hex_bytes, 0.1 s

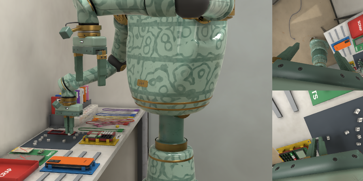R -293 444 1634, -1 100 0, -97 -1 25, 8. L -131 143 1082, 0 100 0, -61 0 79, 110. Base. Camera 503, 0 16 99, 100 0 0

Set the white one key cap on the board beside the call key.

7A66F27F97F58047E0F15800800800800800800000800800800
